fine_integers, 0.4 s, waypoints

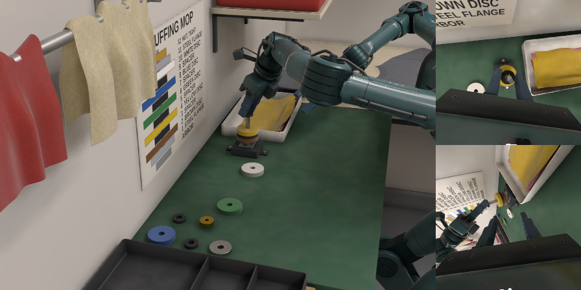R 448 -122 113, 59 66 -46, -31 -35 -89, 50. L 574 4 124, 41 -15 -90, -34 -94 0, 29. Base. Camera 229 1330 700, 28 -85 -44, -95 -30 -1
44798,-12229,11284,-19461,7424,-4514,5035,57394,389,12441,29448,-5222,6703,2868,0,0,0

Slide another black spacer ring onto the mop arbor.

44794,-12233,11292,-19460,7423,-4516,5035,57302,365,10018,29447,-5224,6713,2626,-10,-18,-1
